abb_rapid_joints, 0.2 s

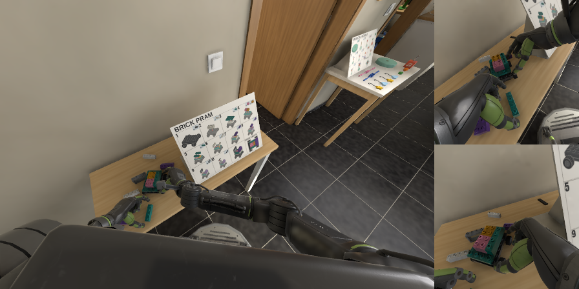R joints 30 -4 -86 84 -11 -46 111, 317 276 807, -9 72 -69, 99 12 0, 51, tips 15 2 124, 15 92 126, 6 44 74, -10 40 66, -21 39 59. L joints -49 1 37 131 57 -59 -18, 186 311 800, 6 -34 -94, -98 -17 0, 54, tips 15 0 124, 15 -93 125, 6 -43 74, -10 -41 66, -21 -39 60. Torso joints 465. Base. Camera 93 10 1425, 59 6 -81, 11 -99 0
T_ROB_R: MoveAbsJ [29.7,-3.6,-85.8,83.8,-11.2,-46.0,111.3], vmax, fine, tool0;
T_ROB_R: g_MoveTo 50.5;
T_ROB_R: Set_thumb [14.9,2.1,124.4];
T_ROB_R: Set_index [15.3,91.6,125.8];
T_ROB_R: Set_middle [6.5,43.6,73.7];
T_ROB_R: Set_ring [-9.8,39.9,65.6];
T_ROB_R: Set_little [-21.2,38.9,59.5];
T_ROB_L: MoveAbsJ [-49.0,0.5,36.5,131.1,57.4,-58.7,-18.4], vmax, fine, tool0;
T_ROB_L: g_MoveTo 53.6;
T_ROB_L: Set_thumb [14.9,0.2,124.2];
T_ROB_L: Set_index [15.1,-93.5,125.4];
T_ROB_L: Set_middle [6.4,-43.2,74.3];
T_ROB_L: Set_ring [-9.8,-40.5,66.5];
T_ROB_L: Set_little [-21.0,-38.8,59.9];
Set_torso [464.9];
Set_base [0.0,0.0,0.0];

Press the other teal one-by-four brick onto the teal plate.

T_ROB_R: MoveAbsJ [28.7,-4.2,-86.0,80.9,-12.8,-43.8,112.2], vmax, fine, tool0;
T_ROB_R: Set_thumb [15.5,2.6,124.4];
T_ROB_R: Set_index [15.4,91.6,125.8];
T_ROB_R: Set_middle [6.5,43.3,73.4];
T_ROB_R: Set_ring [-9.8,40.0,65.7];
T_ROB_R: Set_little [-21.0,39.0,59.0];
T_ROB_L: MoveAbsJ [-49.4,1.2,34.0,129.2,56.4,-55.7,-18.6], vmax, fine, tool0;
T_ROB_L: Set_thumb [14.9,0.4,124.8];
T_ROB_L: Set_index [15.2,-93.8,125.8];
T_ROB_L: Set_middle [6.1,-43.5,73.6];
T_ROB_L: Set_ring [-9.8,-40.6,66.5];
T_ROB_L: Set_little [-20.7,-38.7,59.9];
